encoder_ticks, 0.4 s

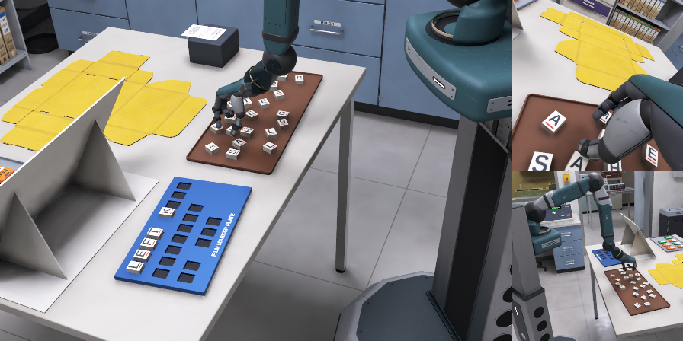R joints 37 63 113 -37 27, 485 -290 46, 25 15 -96, 52 -85 0, 21, tips 15 21 124, 15 72 125, 7 43 74. Torso joints 788. Base. Camera 689 1049 937, -16 -78 -61, -97 23 -5
2475,2765,3336,1631,2354,21,15,21,124,15,72,125,7,43,74,788,0,0,2048

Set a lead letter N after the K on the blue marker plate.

2518,2778,3328,1626,2351,22,14,22,124,15,71,125,7,43,74,788,0,0,2048
